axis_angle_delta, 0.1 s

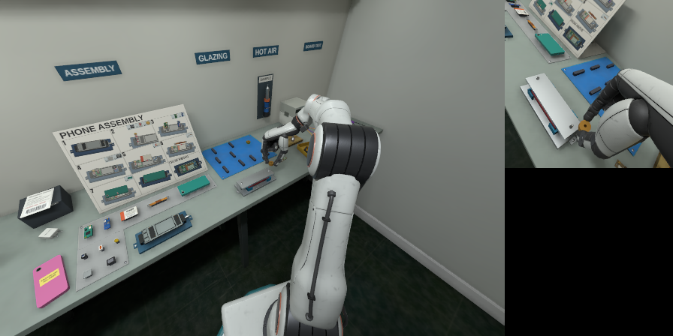R 609 -138 73, -15 14 -98, 67 75 1, 8, tips 21 46 176, 22 87 178, 10 64 89, -15 61 80, -31 59 72. Camera 23 131 581, 73 -22 -65, -29 -96 0

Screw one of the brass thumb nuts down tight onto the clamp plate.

position: 0.0 0.0 0.0; rotation: 0.25 0.97 0.07 0.2; gripper: 0.0; thumb: 0.0 0.4 -0.1; index: 0.1 -0.5 -0.1; middle: 0.0 0.0 0.1; ring: 0.0 0.0 0.0; little: 0.0 -0.1 0.2
